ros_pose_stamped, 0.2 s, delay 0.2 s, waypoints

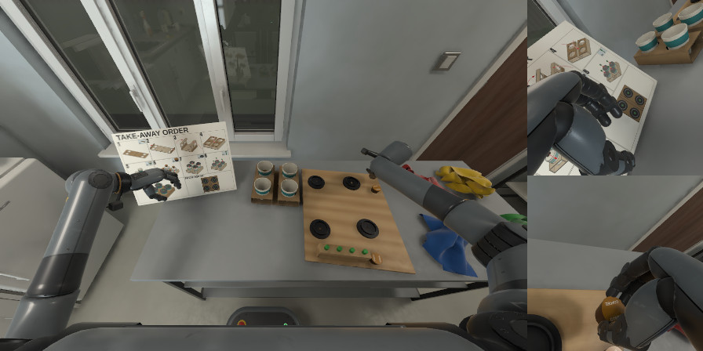R 659 -498 68, 1 -1 -100, 74 -67 1, 28, tips 17 24 123, 25 69 125, 6 69 124, -13 40 59. L 508 341 134, 13 -21 -97, -77 60 -23, 44, tips 17 -17 124, 26 -77 124, 6 -77 124, -15 -77 121. Base. Head 0 49. Camera 129 0 653, 66 0 -75, 0 -100 0
right_pose: {position: {x: 0.6592, y: -0.4976, z: 0.0680}, orientation: {x: 0.913, y: 0.407, z: 0.001, w: 0.004}}
right_gripper: {position: 0.0282}
right_thumb: {thumb_x: 0.0170, thumb_y: 0.0243, thumb_z: 0.1231}
right_index: {index_x: 0.0255, index_y: 0.0687, index_z: 0.1247}
right_middle: {middle_x: 0.0056, middle_y: 0.0693, middle_z: 0.1243}
right_ring: {ring_x: -0.0133, ring_y: 0.0404, ring_z: 0.0592}
left_pose: {position: {x: 0.5080, y: 0.3412, z: 0.1338}, orientation: {x: -0.432, y: 0.893, z: -0.124, w: 0.013}}
left_gripper: {position: 0.0437}
left_thumb: {thumb_x: 0.0167, thumb_y: -0.0170, thumb_z: 0.1236}
left_index: {index_x: 0.0263, index_y: -0.0772, index_z: 0.1243}
left_middle: {middle_x: 0.0056, middle_y: -0.0771, middle_z: 0.1244}
left_ring: {ring_x: -0.0153, ring_y: -0.0772, ring_z: 0.1214}
base: {forward: 0.0000, left: 0.0000, turn_left: 0.000}
head: {pan: 0.001, tilt: 0.849}

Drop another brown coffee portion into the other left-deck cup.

right_pose: {position: {x: 0.6406, y: -0.3685, z: 0.1084}, orientation: {x: 0.843, y: 0.538, z: 0.001, w: 0.002}}
right_gripper: {position: 0.0144}
right_thumb: {thumb_x: 0.0175, thumb_y: 0.0326, thumb_z: 0.1216}
right_index: {index_x: 0.0255, index_y: 0.0632, index_z: 0.1232}
right_middle: {middle_x: 0.0056, middle_y: 0.0648, middle_z: 0.1230}
right_ring: {ring_x: -0.0134, ring_y: 0.0424, ring_z: 0.0564}
left_pose: {position: {x: 0.5070, y: 0.3413, z: 0.1339}, orientation: {x: -0.431, y: 0.893, z: -0.125, w: 0.012}}
left_gripper: {position: 0.0438}
left_thumb: {thumb_x: 0.0167, thumb_y: -0.0172, thumb_z: 0.1236}
left_index: {index_x: 0.0266, index_y: -0.0766, index_z: 0.1243}
left_middle: {middle_x: 0.0056, middle_y: -0.0766, middle_z: 0.1244}
left_ring: {ring_x: -0.0155, ring_y: -0.0768, ring_z: 0.1213}
base: {forward: 0.0000, left: -0.0001, turn_left: 0.000}
head: {pan: -0.001, tilt: 0.850}
